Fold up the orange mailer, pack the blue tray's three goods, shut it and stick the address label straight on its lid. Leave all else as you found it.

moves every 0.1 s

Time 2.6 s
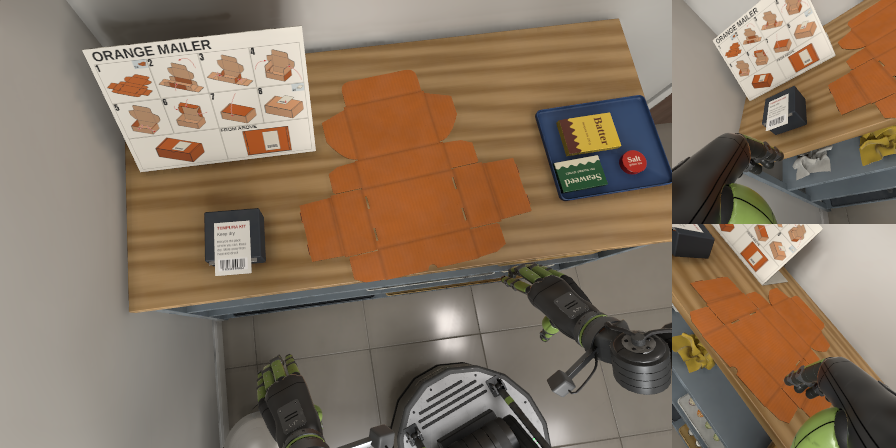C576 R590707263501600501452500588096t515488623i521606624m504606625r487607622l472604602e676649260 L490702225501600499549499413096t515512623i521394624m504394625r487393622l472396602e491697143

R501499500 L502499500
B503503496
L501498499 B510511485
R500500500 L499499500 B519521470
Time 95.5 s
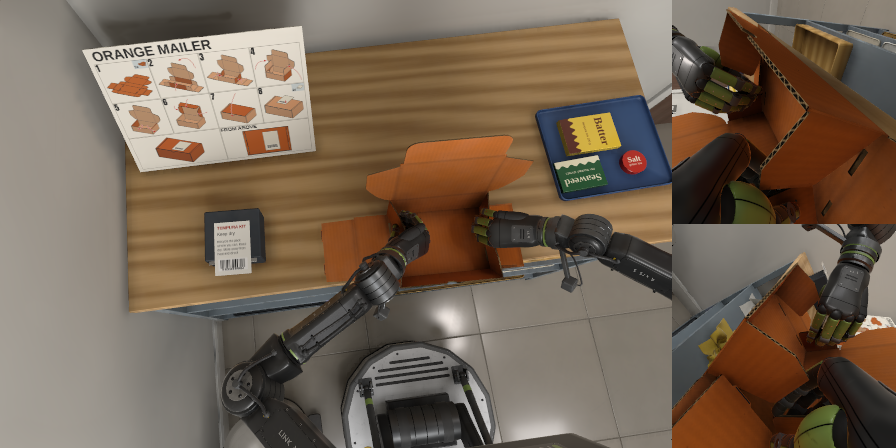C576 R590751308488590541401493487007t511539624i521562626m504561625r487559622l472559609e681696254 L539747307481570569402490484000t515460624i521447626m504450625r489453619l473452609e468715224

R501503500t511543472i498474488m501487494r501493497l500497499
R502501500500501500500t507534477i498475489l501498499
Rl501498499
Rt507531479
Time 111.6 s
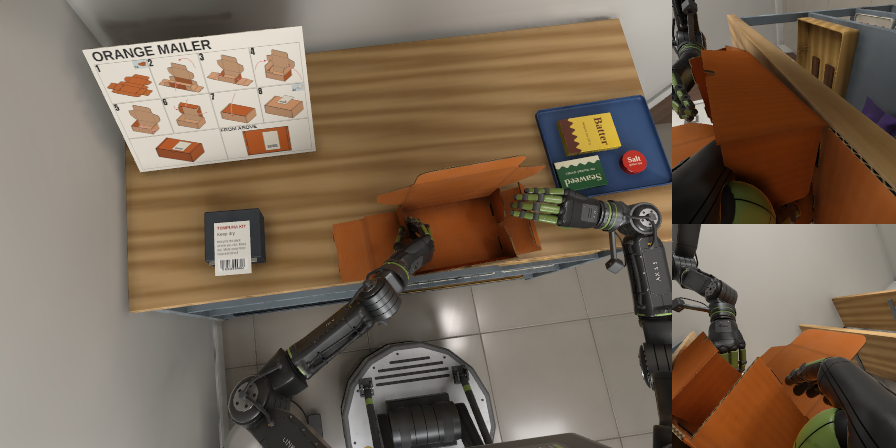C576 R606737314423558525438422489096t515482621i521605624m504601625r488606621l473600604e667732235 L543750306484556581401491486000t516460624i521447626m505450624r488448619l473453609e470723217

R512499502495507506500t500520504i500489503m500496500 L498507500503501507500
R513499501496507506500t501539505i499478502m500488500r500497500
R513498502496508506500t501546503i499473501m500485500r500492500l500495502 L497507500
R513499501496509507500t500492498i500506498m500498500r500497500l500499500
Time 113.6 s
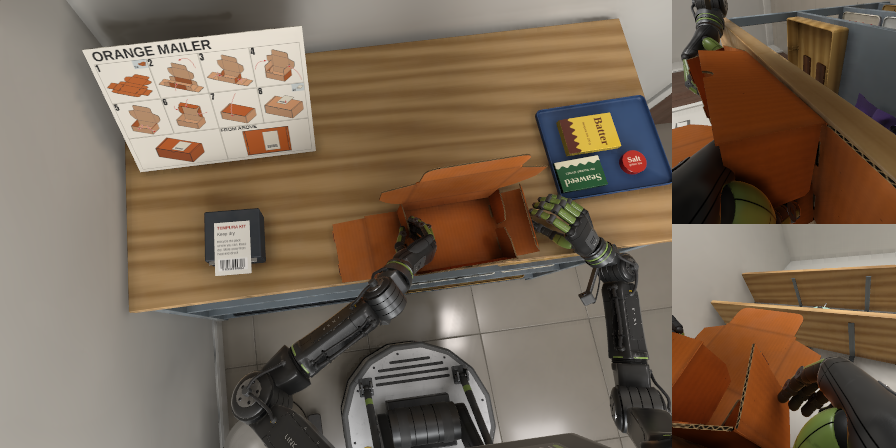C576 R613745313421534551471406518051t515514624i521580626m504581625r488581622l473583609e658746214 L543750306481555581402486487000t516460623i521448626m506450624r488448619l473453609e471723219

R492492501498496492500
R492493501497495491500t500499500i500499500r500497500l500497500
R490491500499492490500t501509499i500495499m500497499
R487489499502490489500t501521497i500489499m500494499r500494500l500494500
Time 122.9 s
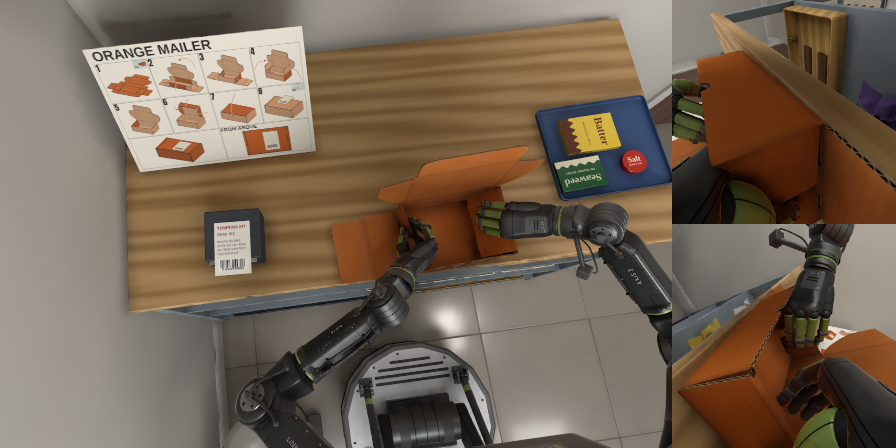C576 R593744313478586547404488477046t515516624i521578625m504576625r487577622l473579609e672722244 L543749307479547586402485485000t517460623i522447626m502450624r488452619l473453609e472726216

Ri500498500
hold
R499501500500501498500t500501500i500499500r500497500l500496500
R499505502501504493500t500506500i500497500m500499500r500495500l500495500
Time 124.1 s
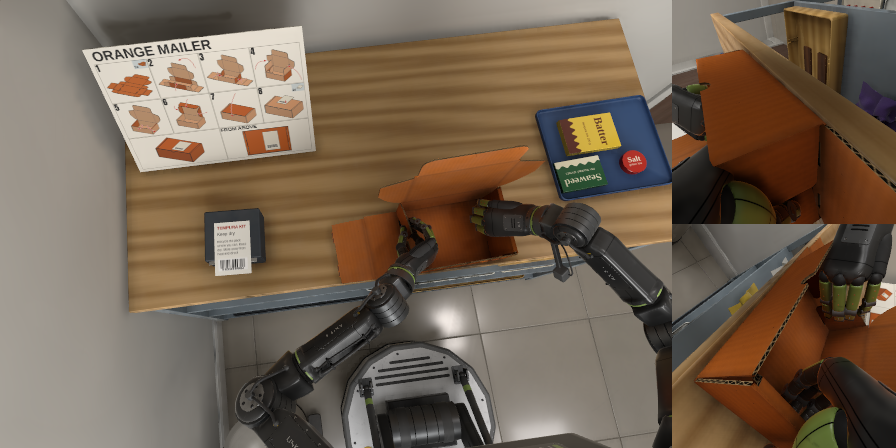C576 R594752315513589544402518492036t515522624i521573625m504573625r487573622l473574609e666720251 L543749306479547586402485485000t517460623i522447626m502450624r488452619l473453609e472726216

Rt500503500i501500500m500495500r500496500l500496500
Rt500508499i500496500m500498500l500495500
R501501500t500507499
Rt500505499i500495499m500498499r500497500l500497500
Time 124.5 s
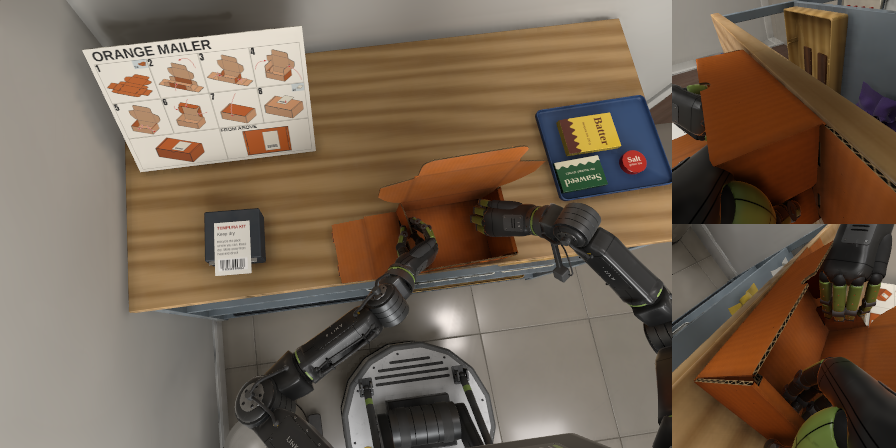C576 R594752315512589544402518492029t515528623i520572625m504571625r487568622l473570609e666720251 L543749306479547586402485485000t517460623i522447626m502450624r488452619l473453609e472726216

Rt500503499r500497500
R502501500l500498500
Rr500498499
R503501500500500500500t500502500
R503501501500499502500
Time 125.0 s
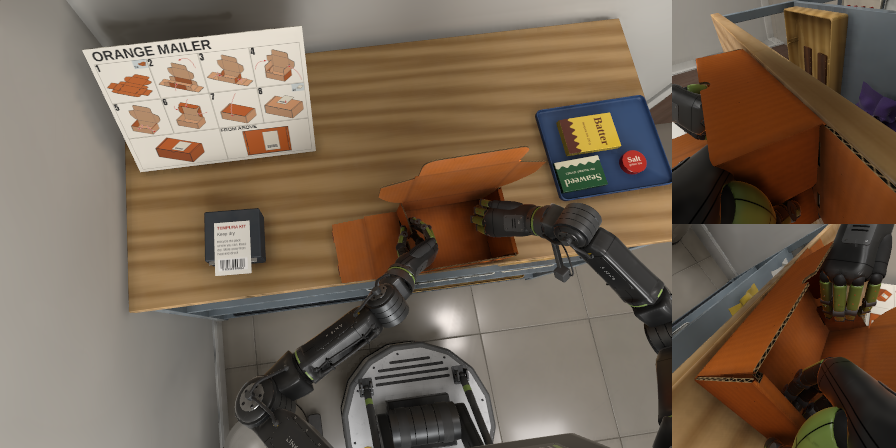C576 R595752315512589544402517491028t516529623i521572625m504571625r487567622l473568609e666720251 L544749306479547586402485485000t517460623i522447626m502450624r488451619l473453609e472726216

R504500501499497506500i500495500
R506500501498494511500m500498500
R506499501498493515500
R506498502498493516500t500503500i500494499m500497500
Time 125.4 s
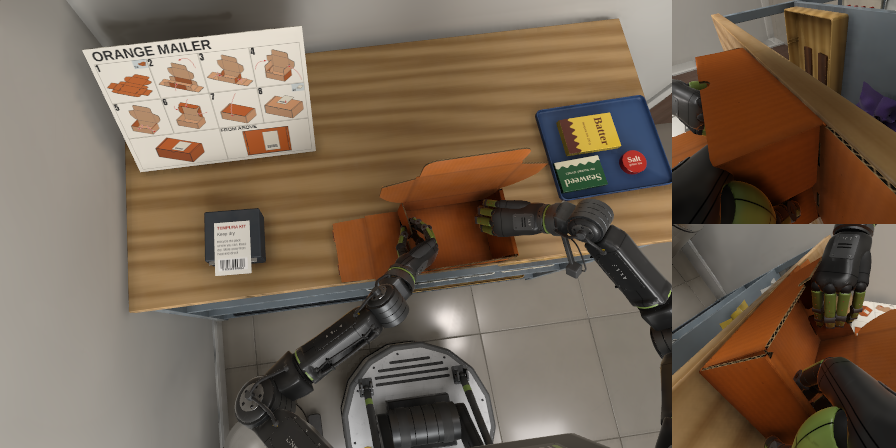C576 R596752314495591541401502483027t516530623i521572626m504571625r487567622l473568609e669721247 L544749306480547586402485485000t517460623i522447626m502450624r488451619l473453609e472726216

R506498503498493516500t500505499i500493499m500496499l500499500
R505498503499494514500t500506499i500492499m500495499
R502498502500500503500t500507498i500491498l500498500
R499498501502505492500t500507498i500489498m500494498r501497499
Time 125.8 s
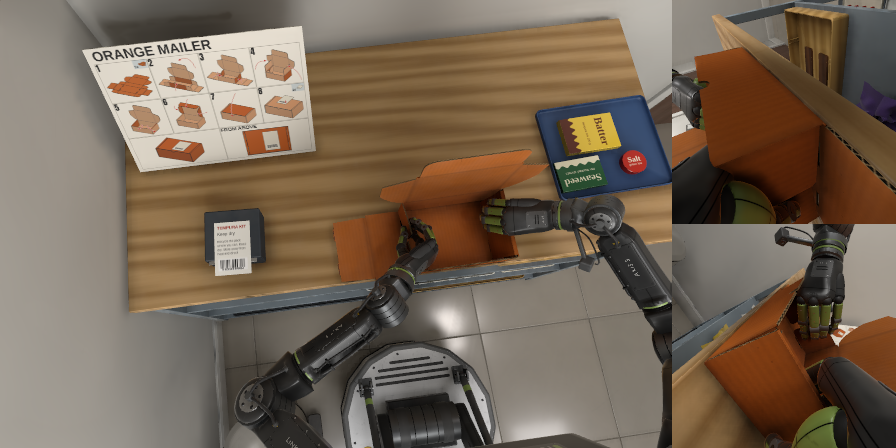C576 R596752315478590538404486477024t516532623i521572626m504570626r487567622l473567609e670722245 L544748306480546586402485485000t517460623i522447626m502450624r488451619l473453609e472726216

R499497501502505491500t500508498m500493498
Rt500510497l500499500
Rt500512497i499489498
R502499502501500500500t501513496i499489497
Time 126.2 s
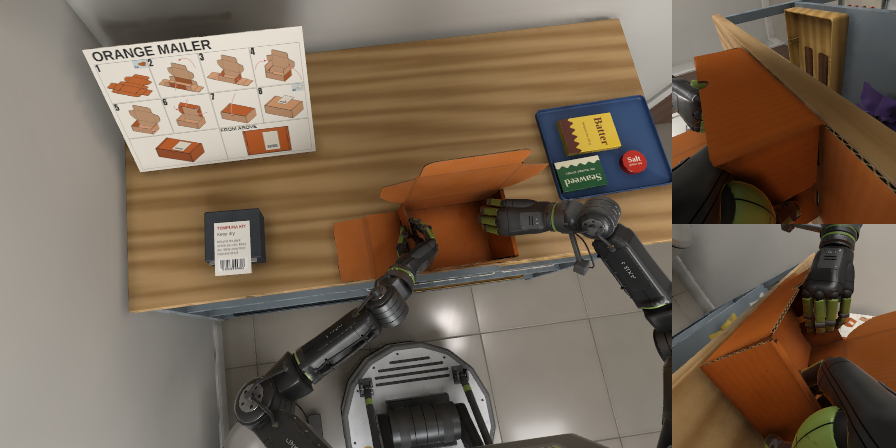C576 R596752314487591540402494480023t516532623i521571626m504569625r488567621l473565609e670721246 L544748306480546586402485485000t517460623i522447626m502450624r488451619l473453609e472726216

Rt501514495i499488497
Rt501515495i500487497m501493498
Rt501512496i500489498m500494499
R500499500499503497500t500505499i500496500m500498500r500499500
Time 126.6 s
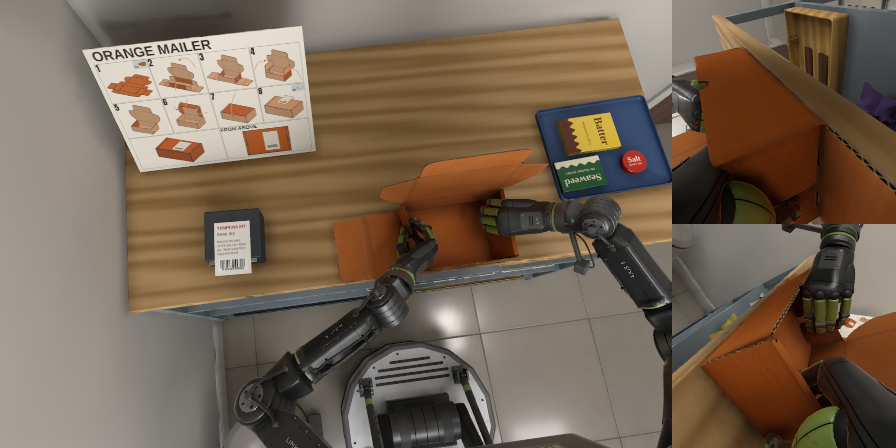C576 R596752314487591540402495480023t516532623i521571626m504569626r488567621l473565609e670721246 L544748306480546586402485485000t517460623i522447626m502450624r488451619l473453609e472726216

R498499498497505493500t500499500i499501500m500501500r500501500l500501500
R496499496496505492500t500497500i500503500m500503500r500503500l500503500
R495499495496504492500r500503500l500504500
R495499495495503491500
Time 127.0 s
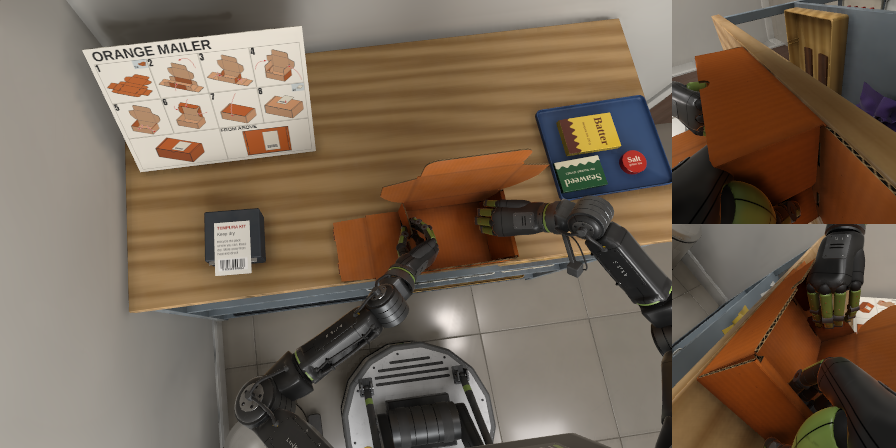C576 R595752313501594535401506487031t516528624i521575626m504573626r488570621l473568609e668720249 L544749306480547586402485486000t517460623i522447626m502450624r488451619l473453609e472726216

R496499497494503491500l500501500
R496499498494503491500m500500499
R496499497494502491500
R497501496493502489500t501502499i499499499
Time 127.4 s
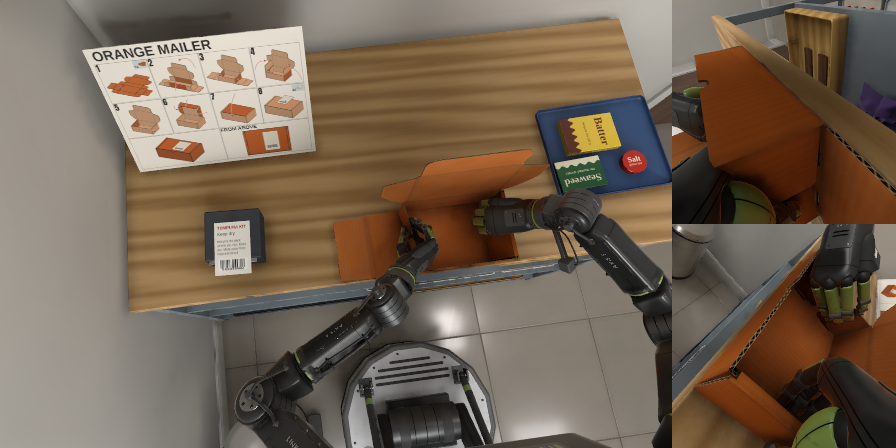C576 R595752312516595526402519490033t516526624i521574626m504573625r488570622l473569609e664717255 L544749306480547586402485486000t517460623i522447626m502450624r488451619l473453609e472726216

R497502496492502487500t500499500i500498499m500495500r500495500l500498500
R498502497494501490500t499499500i501499500
R499501498t500507499i501497500m501500500r500499500l500502500
Rt502527492i500490498m501498498r500503500
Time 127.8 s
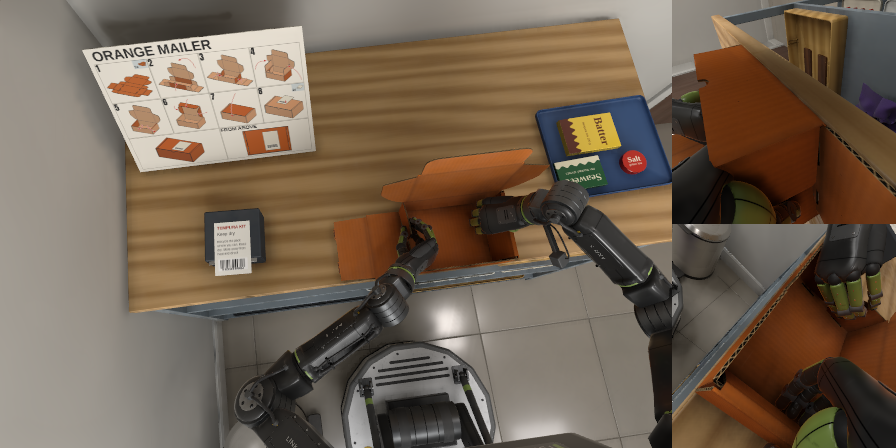C576 R595752311526595519405528490031t515526624i520572625m504571625r488567622l473569609e659714259 L544749306480547586402485486000t517460623i522447626m502450624r488451619l473453609e472726216

R501501499t505541482i500481495m500492497r500502500
Rt506542479i500479493m500489496r500495499
Ri500477493m500486496r501491498
Rm500486495l500499500
